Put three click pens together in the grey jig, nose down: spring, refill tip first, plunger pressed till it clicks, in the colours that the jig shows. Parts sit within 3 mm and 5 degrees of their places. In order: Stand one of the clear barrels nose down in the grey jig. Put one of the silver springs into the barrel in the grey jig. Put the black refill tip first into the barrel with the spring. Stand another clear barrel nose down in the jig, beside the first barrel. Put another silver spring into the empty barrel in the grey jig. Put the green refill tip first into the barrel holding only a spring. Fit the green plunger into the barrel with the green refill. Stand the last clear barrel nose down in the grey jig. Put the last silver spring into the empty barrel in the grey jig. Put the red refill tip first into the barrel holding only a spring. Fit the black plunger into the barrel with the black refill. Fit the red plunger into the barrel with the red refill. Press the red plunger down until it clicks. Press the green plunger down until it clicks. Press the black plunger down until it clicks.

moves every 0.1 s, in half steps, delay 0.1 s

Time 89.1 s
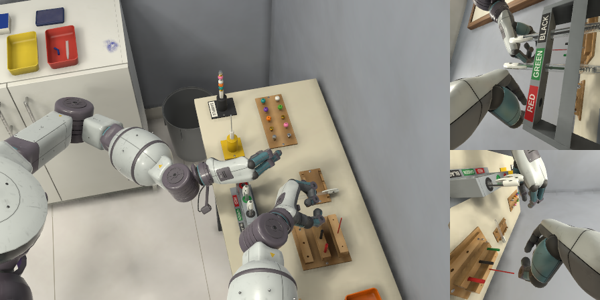C554 R544828438580557517486490598004t524541633i527576636m508555593e492784290 L515830481577517561446567551007t521461653i524423655m509446593e368853532

R509566521e509542521 L530516500516528520500
R505562512500500500500 L532518492513530518500
R500548504 L525516491509524514500
R499532502 L515512492504516509500
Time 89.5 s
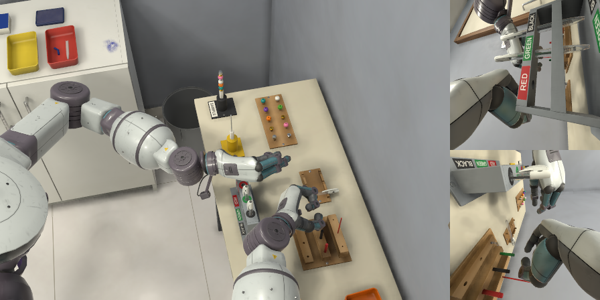C554 R546842442580557517486490599004t524541633i527576636m508555593e494794296 L521835480585521548449552568007t521461653i524423655m509446593e367841538

R500514500 L507506495502510505500
hold
hold
L500500500
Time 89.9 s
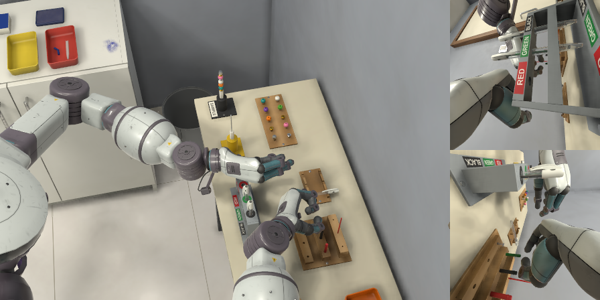C554 R546844442580557517486490598004t524541633i527576636m508555593e494796296 L522835479587523544451550571007t521461653i524423655m509446593e367840539

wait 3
R498506499
R500512500
R500520500
R500522500
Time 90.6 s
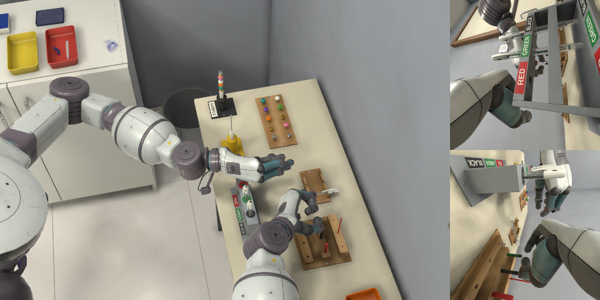C554 R546845442580557517486490598004t524541633i527576636m508555593e494797296 L522835479587523544451550571007t521461653i524423655m509446593e367840539

R498522499
R500516500
hold
R500504500
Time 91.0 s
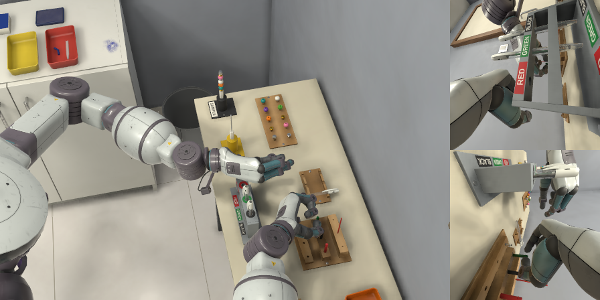C554 R546849442580557517486490599004t524541633i527576636m508555593e494800296 L522835479587523544451550571007t521461653i524423655m509446593e367840539

hold
hold
Rt500502500i500498500
Rt500505500i500495500
hold
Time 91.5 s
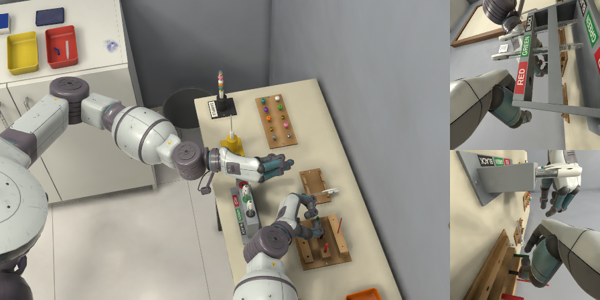C554 R546850442580557517486490598001t524543633i527574636m508555593e494800296 L522835479587523544451550571007t521461653i524423655m509446593e367840539

Rt500504500i501495500
Rt500503500i501495500
Rt500503500i501495500
Rt500504500i500495500
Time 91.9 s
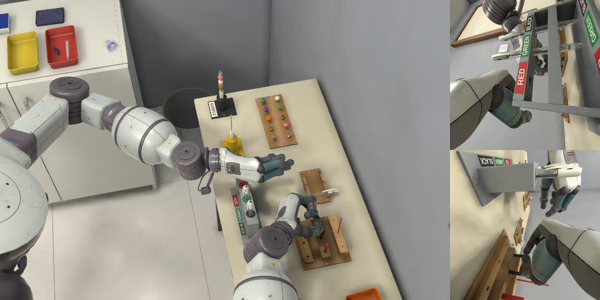C554 R546850442580557517486490598000t524546634i528569636m508555593e494800296 L522835479587523544451550571007t521461653i524423655m509446593e367840539

Rt500500499i500498499
Rt501502498i501497497m500500498
Rt501504496i501495495m500499496
Rt501505497
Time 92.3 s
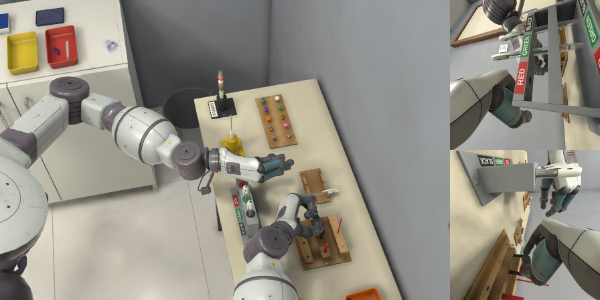C554 R546850442580557517486490598000t524546633i528568636m508555591e494800296 L522835479587523544451550571007t521461653i524423655m509446593e367840539

Ri501494497m500500496
Rm500500496
Rm500500496
R499498502t500505498m500500496
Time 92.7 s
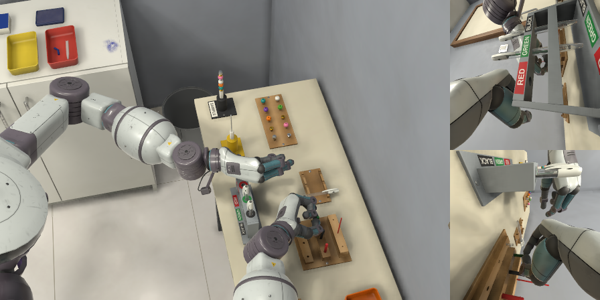C554 R546850442580557517486490598000t524547633i528568636m508554586e494800296 L522835479587523544451550571007t521461653i524423655m509446593e367840539

R499492502
R500482500m500500496
R500468500e500472496
R500452500m500501497e500460496
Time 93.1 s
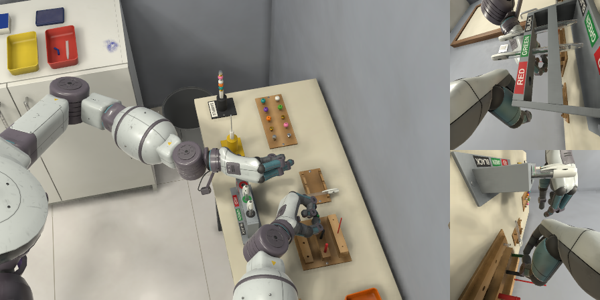C554 R546846442580557517486490598000t524547633i528568636m509554581e494798296 L523835479587523544451550571007t521461653i524423655m509446593e367840539

R500428500e500446500
R500412500e498436499
R495396502e496428498
R486394504500498500500e494428494
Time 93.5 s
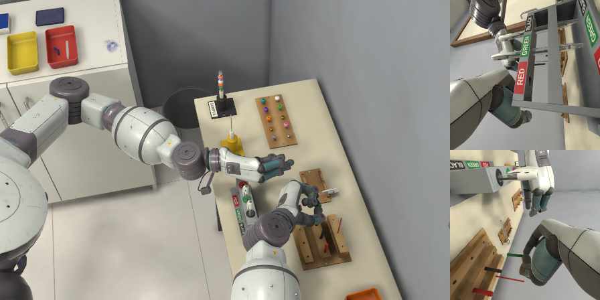C554 R545832442581557517486490598000t524547633i528568636m509555579e494789295 L523835479587523544451550571007t521461653i524423655m509446593e367839539

R463404510e495438502
R437420516502496501500e495452504
R413446523e500470513
R402470527500496500500e503478520
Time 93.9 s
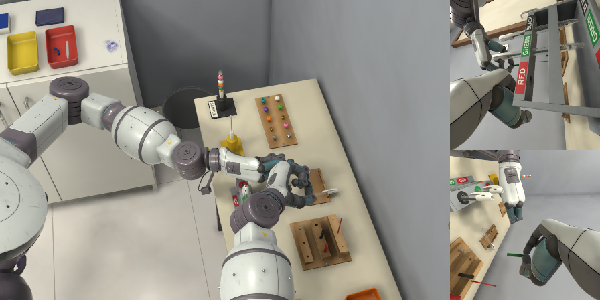C554 R536814444580557520484489598000t524547633i528568636m509555579e493777295 L522835479587523544451550571007t521461653i524423655m509446593e367839539

R397480531
R395486530500496500500
R397488527
R403492525500498500500e510488540
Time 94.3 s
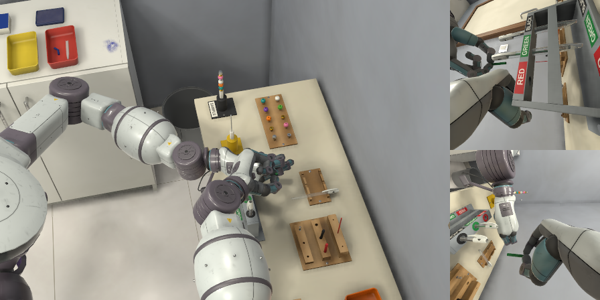C554 R515810451580557522481489598000t524547633i528568636m509555579e494774300 L522835479587523544451550571007t521461653i524423655m509446593e367839539

R421504521500498500500e508494536
R440518518500496500500e507504529
R470526509
R489526503
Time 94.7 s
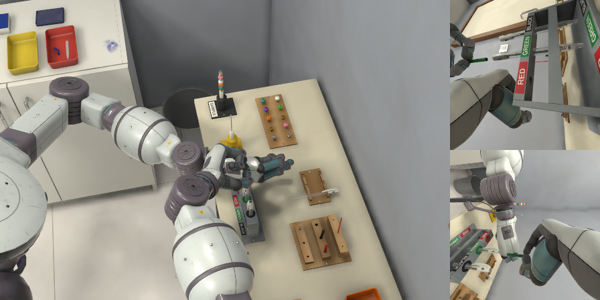C554 R500811455579556523479489597000t524547633i528568636m509555579e496773308 L522835479587523544451551571007t521461653i524423655m509446593e367839539

R500516500
hold
hold
hold
hold
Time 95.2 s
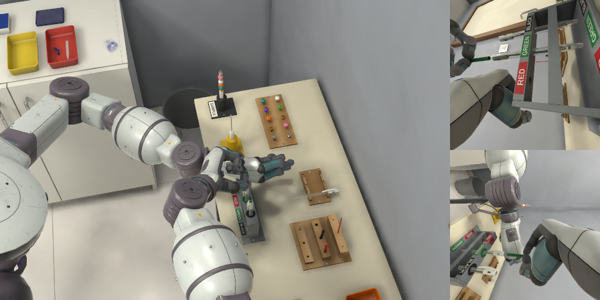C554 R499814455579556523479489597000t524547633i528568636m509555579e496775309 L522835479587523544451550571007t521461653i524423655m509446593e367839539

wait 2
R500502500t500503500i501495497m500501499
R501506498t500502500i501496497
R501508498m500500502
R501506498t500501500i500497498m500499504
